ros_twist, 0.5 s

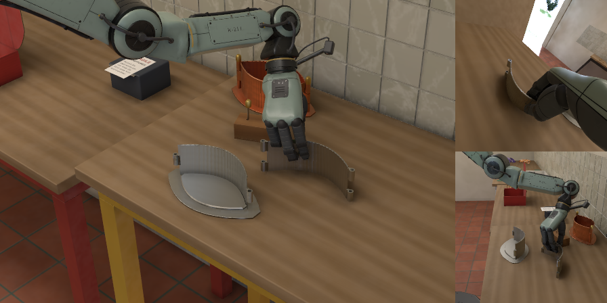R 695 -61 51, 16 -12 -98, -61 -80 0, 0, tips 20 47 148, 31 64 150, 8 64 149, -13 50 71. Camera 45 -1173 928, 33 76 -56, 91 -42 -3

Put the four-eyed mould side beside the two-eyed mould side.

twist: {linear: {x: 0.001, y: 0.000, z: 0.062}, angular: {x: 0.00, y: 0.00, z: 0.00}}
gripper: {position: 0.000}
thumb: {thumb_x: -0.002, thumb_y: -0.012, thumb_z: 0.005}
index: {index_x: 0.001, index_y: 0.004, index_z: 0.001}
middle: {middle_x: -0.001, middle_y: 0.005, middle_z: 0.002}
ring: {ring_x: 0.000, ring_y: 0.003, ring_z: -0.008}
